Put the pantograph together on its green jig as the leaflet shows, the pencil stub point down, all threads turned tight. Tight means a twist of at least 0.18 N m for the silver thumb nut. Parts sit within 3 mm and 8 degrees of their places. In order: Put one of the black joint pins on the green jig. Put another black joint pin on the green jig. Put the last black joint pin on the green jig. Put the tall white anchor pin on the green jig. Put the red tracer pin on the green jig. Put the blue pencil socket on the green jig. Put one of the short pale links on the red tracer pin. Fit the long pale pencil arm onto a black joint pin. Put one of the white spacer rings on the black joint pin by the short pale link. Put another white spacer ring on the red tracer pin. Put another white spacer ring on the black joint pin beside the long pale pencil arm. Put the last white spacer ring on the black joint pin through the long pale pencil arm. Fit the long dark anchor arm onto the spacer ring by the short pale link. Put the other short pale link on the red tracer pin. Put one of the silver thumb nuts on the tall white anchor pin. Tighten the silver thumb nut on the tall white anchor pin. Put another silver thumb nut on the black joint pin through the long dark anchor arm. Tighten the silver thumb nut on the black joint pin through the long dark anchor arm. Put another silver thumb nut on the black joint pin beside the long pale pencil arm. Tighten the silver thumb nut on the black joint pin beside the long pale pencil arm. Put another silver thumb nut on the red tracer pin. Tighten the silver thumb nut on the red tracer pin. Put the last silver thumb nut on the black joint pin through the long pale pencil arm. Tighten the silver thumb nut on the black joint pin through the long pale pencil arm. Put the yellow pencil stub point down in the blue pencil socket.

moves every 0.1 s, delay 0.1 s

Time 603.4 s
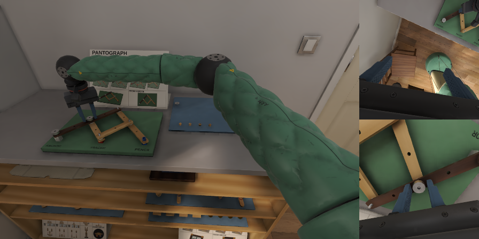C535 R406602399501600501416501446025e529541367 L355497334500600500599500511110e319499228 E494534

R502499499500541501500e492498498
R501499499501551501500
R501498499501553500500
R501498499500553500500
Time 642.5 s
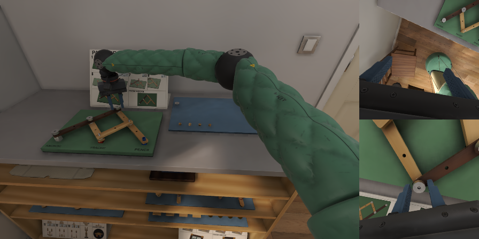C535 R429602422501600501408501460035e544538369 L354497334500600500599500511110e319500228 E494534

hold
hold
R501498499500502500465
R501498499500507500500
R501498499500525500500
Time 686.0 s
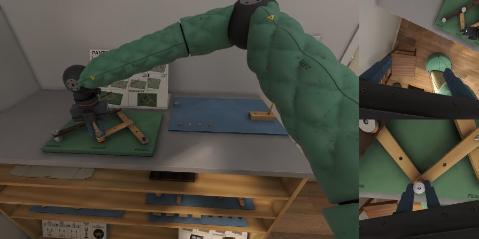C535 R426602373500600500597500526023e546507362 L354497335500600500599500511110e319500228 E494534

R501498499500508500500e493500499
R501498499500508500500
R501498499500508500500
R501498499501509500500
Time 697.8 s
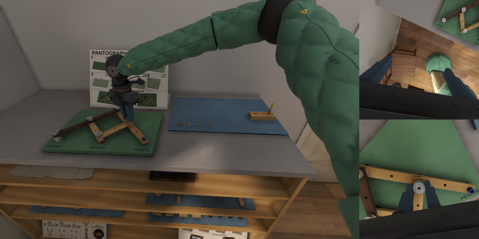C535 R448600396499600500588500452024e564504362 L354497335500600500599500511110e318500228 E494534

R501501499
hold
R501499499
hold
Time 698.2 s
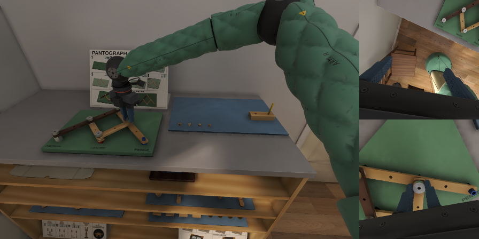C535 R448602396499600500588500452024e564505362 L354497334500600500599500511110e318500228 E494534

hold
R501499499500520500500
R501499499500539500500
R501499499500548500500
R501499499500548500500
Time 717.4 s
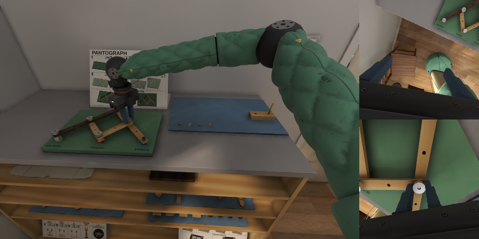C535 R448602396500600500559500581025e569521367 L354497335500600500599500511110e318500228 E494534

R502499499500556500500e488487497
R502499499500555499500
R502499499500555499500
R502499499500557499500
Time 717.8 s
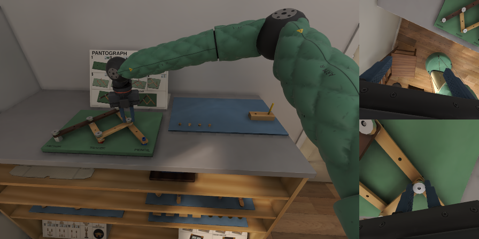C535 R448602396500600499599500514025e568515365 L354497335500600500599500511110e318500228 E494534

R502499499500557499500
R502499499500555499500
R501499499500556499500e483484494
R501499499500555499500
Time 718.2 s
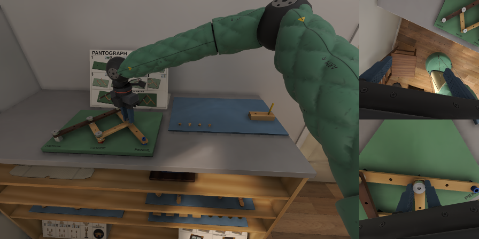C535 R448602397499600499579500439025e565508363 L354497335500600500599500511110e318500228 E494534

R501499498500556499500
R502499499500553500500
R501499499500534500500
R501499499500512500500
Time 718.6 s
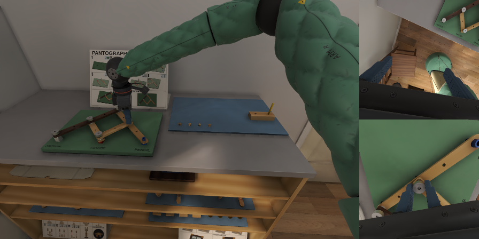C535 R448602397499600500513500401025e560498359 L354498335500600500599500511110e318500228 E494534

R501499499500502500500
hold
R501499499500500500510
R501499499500498500500
R501499499500493500500
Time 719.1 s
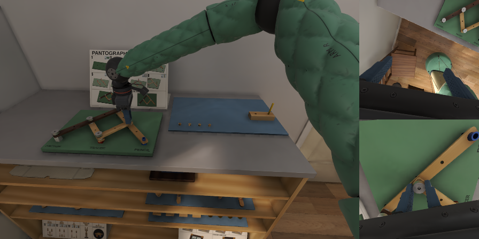C535 R448602397500600500511500401025e560498359 L354497335500600500599500511110e318500228 E494534

R502499499500475500500
R502498499500456500500
R501498499500446500500
R500498499500445500500
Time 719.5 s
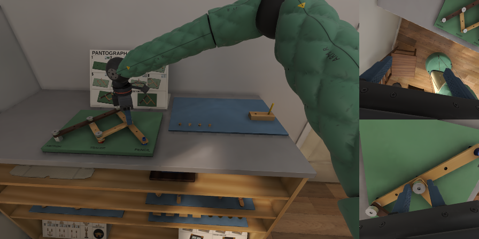C535 R449602397500600500543500410035e563502361 L354497335500600500599500511110e318500228 E494534

R501499499500444500500e501524509
R501499499500444500500
R501498499500444500500
R501499499500445500500
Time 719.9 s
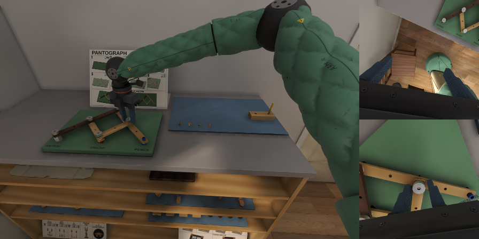C535 R448602396500600500597499477035e566512364 L354497334500600500599500511110e318500228 E494534

R501498499500444501500e500520507
R501498499500444501500
R501498499500445500500
R501499499500444500500
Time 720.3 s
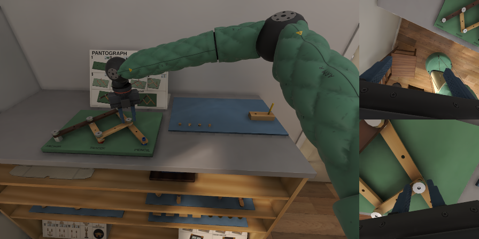C535 R448602396500600500589500546035e568517366 L354498334500600500599500511110e318500228 E494534

R501499499500444500500
R502499499500445500500e498516504
R501499499500445500500
R501498499500445501500
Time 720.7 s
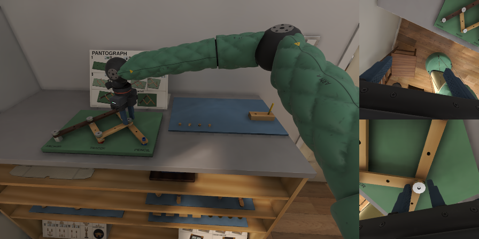C535 R448602396501600500529500596035e570523367 L354498334500600500599500511110e318500228 E494534

R501498499500445501500
R501498499500445500500e496514503
R501498499500445500500
R501499499500444500500
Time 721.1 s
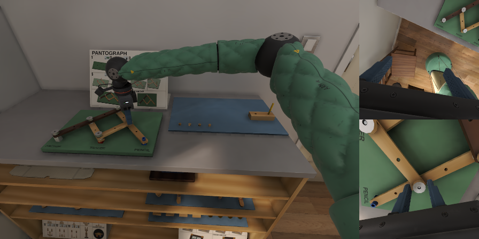C535 R448602396500600500452500588035e571528369 L354497334500600500599500511110e318500228 E494534

R501499499500444500500e496514503
R501498499500443500500
R501498499500445500500
R501500499500444500500e497512502
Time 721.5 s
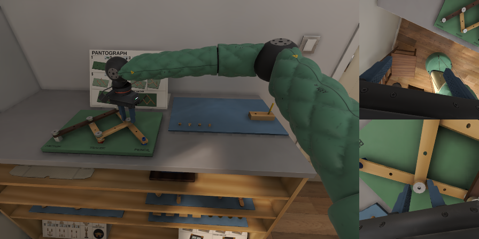C535 R448602396500600500404500527035e572532369 L354497334500600500599500511110e318500228 E494534

R500499499500445501500
R501498499500447500500
R501498499500466500500
hold
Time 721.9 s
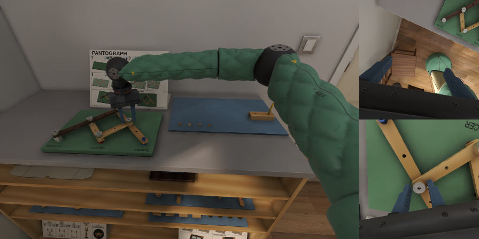C535 R448602396499600500413499451035e572536370 L354498334500600500599500511110e318500228 E494534

hold
R501499499500500500500
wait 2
R501498499501502500465
R501498499501507500500
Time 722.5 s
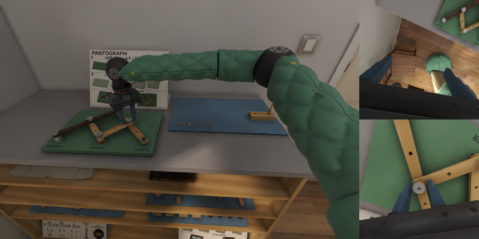C535 R448602396500600500419500441035e572536370 L354498334500600500599500511110e318500228 E494534

R501498499500525500500
R501499499500543500500e493497500
R501499499500553500500
R502499499500556500500
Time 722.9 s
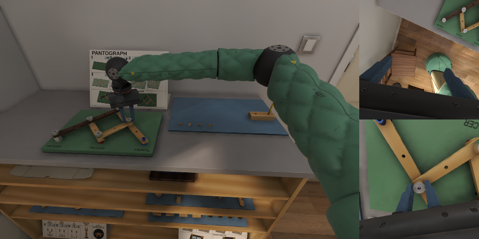C535 R448602396500600500405500470024e572535370 L354498334500600500599500511110e318500228 E494534

R502499499500555500500e493493499
R502499499500555500500
R501499499500555500500
R502499499500556500500
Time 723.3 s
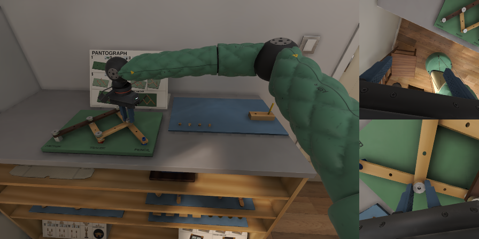C535 R448602396500600500417500556024e571530369 L354497335500600500599500511110e318500228 E494534

R502499499500555500500
R502499499500555500500e491492499
R502499499500556499500
R502499499500556499500
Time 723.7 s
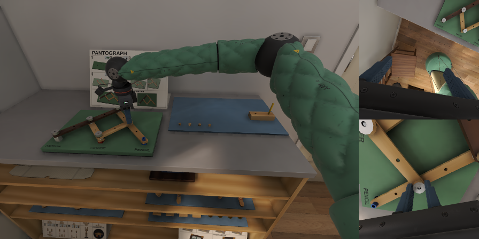C535 R448602396500600500472500596024e571527368 L354497335500600500599500511110e318500228 E494534

R502499499500555500500e490493499
R501499499500555500500
R501499499500556500500
R501499499500554500500e489491498
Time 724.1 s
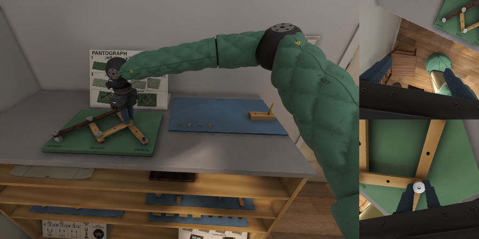C535 R448602396500600500548500587023e570522367 L354498335500600500599500511110e318500228 E494534

R501499499500542500500
R501499499500529500500
R501499499500518500500
R501499499500512500500
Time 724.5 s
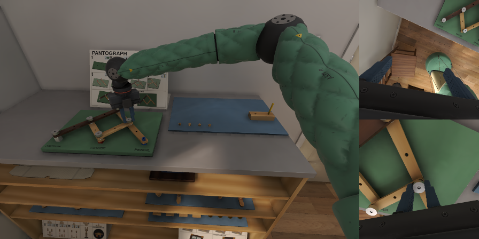C535 R448602396500600499590500545023e568517366 L354497335500600500599500511110e318500228 E494534

R501499499500509500500
R501498499500497500500
hold
hold
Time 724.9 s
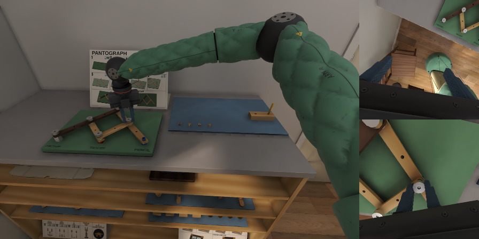C535 R448602396500600499593500536023e568517366 L354497335500600500599500511110e318500228 E494534

hold
hold
R501498499500507500500
R501498499500515500500
R501498499500520500500
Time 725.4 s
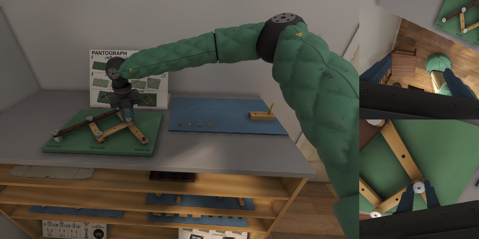C535 R448602396500600499593500536023e568517366 L354497334500600500599500511110e318500228 E494534

R501498499501521500500
R501498499501516500500
R501498499500512500500
R501498499500498500500
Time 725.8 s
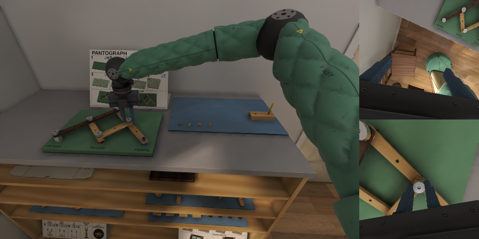C535 R448602396500600500599500512023e567515365 L354497334500600500599500511110e318500228 E494534

hold
hold
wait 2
R501498499500501500500
R501498499500503500500
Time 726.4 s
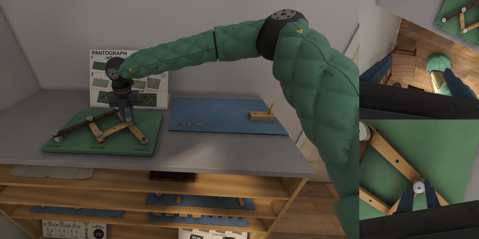C535 R448602396500600500599500513023e568515365 L354497334500600500599500511110e318500228 E494534

R501498499500509500500
R501498499500514500500
R501498499500516500500
R501498499500516500500
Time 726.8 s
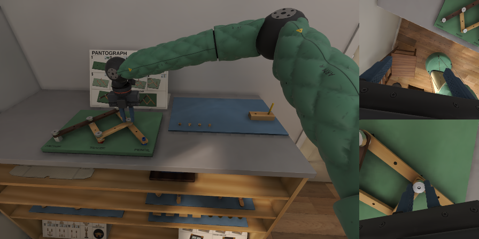C535 R448602396500600499600500502023e567514365 L354497334500600500599500511110e318500228 E494534

R501498499500511500500
hold
hold
R501499499500501500511
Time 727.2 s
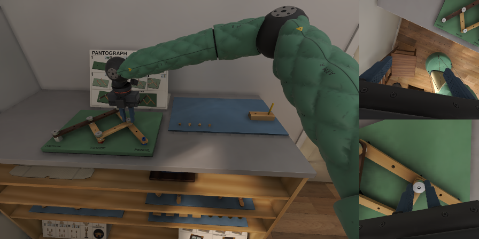C535 R448602396500600499600500491024e567513365 L354497334500600500599500511110e318500228 E494534

hold
hold
hold
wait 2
R501493499501501500500
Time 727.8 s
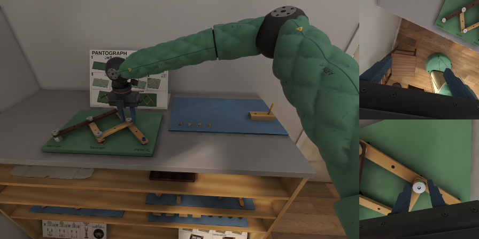C535 R448602396500600499599500490035e567513365 L354497334500600500599500511110e318500228 E494534

R501487499
R503478499
R507473500
R516471502
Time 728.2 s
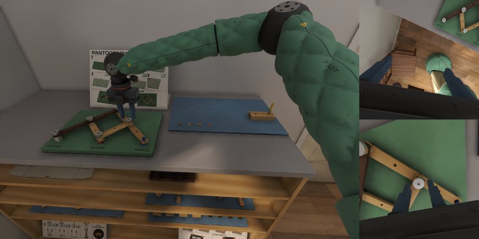C535 R449595396500600500599500489035e569510363 L354498334500600500599500511110e318500228 E494534

R527475503
R540483505e530495495
R551490507e538499495
R557496507e543503494
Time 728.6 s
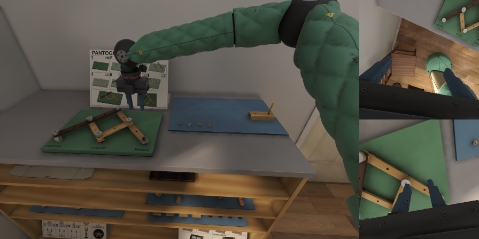C535 R461588398500600500599500489035e578506361 L354497335500600500599500511110e318500228 E494534

R558498507e545505493
R559499508e545506491
R560498508e545506489
R560499507e544507488
